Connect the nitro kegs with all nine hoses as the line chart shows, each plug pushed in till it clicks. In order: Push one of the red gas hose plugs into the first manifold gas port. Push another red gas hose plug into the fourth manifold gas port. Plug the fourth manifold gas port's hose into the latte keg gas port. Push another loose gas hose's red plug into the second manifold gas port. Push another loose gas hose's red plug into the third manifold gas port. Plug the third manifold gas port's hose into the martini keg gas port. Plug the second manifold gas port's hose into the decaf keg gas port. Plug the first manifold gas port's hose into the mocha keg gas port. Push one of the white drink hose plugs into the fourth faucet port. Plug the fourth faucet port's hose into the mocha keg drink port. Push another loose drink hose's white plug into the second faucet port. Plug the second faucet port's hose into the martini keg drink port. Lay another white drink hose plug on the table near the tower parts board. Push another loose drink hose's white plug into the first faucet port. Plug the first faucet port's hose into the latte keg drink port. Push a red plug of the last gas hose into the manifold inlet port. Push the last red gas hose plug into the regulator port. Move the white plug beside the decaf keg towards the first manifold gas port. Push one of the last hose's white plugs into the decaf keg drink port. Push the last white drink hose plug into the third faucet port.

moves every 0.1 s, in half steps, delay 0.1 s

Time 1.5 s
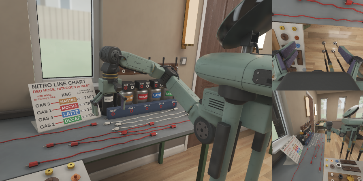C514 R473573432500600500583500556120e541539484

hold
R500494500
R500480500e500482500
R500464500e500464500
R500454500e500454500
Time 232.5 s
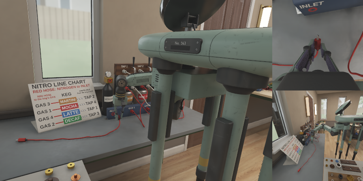C514 R474619525493599512590500544017e567548518

R479506535502490499500
R487502522
R492500513
R495500506
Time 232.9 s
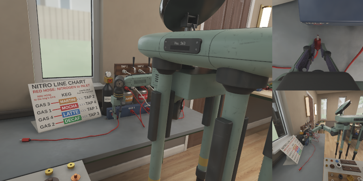C514 R470620532493599512586500550017e564549520

R498500504
hold
hold
hold
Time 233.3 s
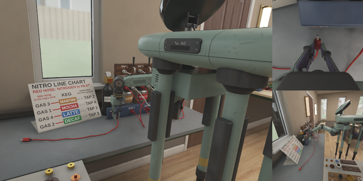C514 R469620533493599512586500550017e564549520

R496500508497500500500
R492502516496500498500e488498504
R490502517e484498505
R490500517e488500504
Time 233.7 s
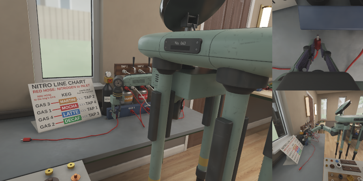C514 R468620535494599510586500550017e562549520

R492500513e490500503
R494500509
R496500508
R496500508
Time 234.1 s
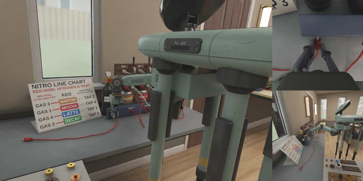C514 R467620537494599510586500550017e560549521

hold
hold
R502500499
R506500491
R510500483
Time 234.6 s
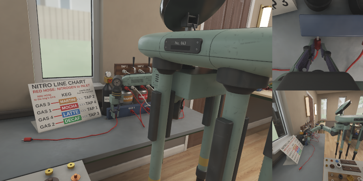C514 R467620537494599510586500550017e560550521

R510500483
R506500488
R504500492
hold
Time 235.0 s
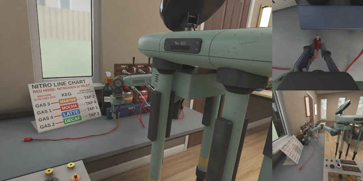C514 R469620534494599511586500550017e562549520

R502500499
hold
hold
R498496504497502500500
R496494508496502498500
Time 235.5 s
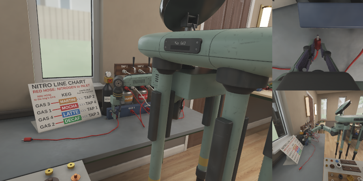C514 R469620533494599511586500550017e563549520

R494496509
R494500509
R494500509
R494500509
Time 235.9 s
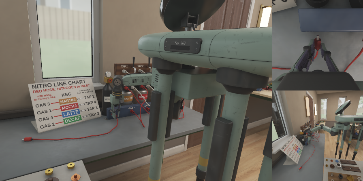C514 R468620535495599509587500550017e560550521

R496500508
R498500507
hold
hold
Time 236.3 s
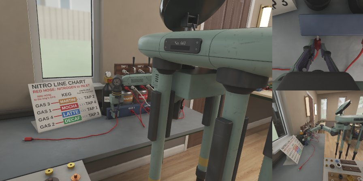C514 R467620537495599509587500550017e560550521

hold
R498500504501500502500
R496500508e493494500
R492502513503500500500
R489502518504500502500
R486502525505500504500
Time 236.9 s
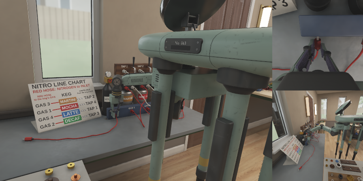C514 R467620537495599509587500550017e559549521

R484502529
R482502533
R482498533508500504500
R483494530509500506500
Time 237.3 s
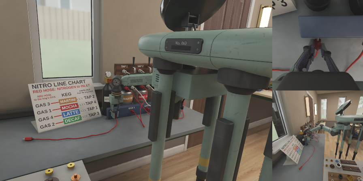C514 R466621538496600508587500550018e558550521

hold
R488488521506500505500
R491488514505500504500
R494486509502500503500
